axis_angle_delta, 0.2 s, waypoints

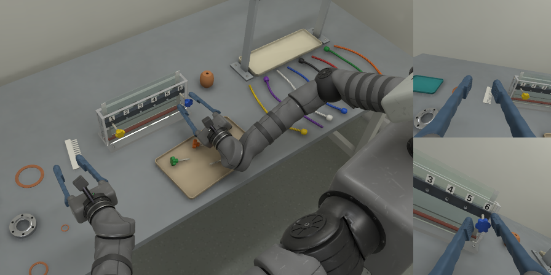R 677 -43 95, 99 -14 0, -11 -80 59, 37. L 628 394 204, 97 -14 -18, -15 -99 0, 42. Camera -41 622 1118, 44 -46 -77, -69 -72 5

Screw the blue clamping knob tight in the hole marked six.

right position: 0.1 -0.1 0.0; rotation: -0.99 0.14 -0.01 38.9
left position: 0.0 0.0 0.0
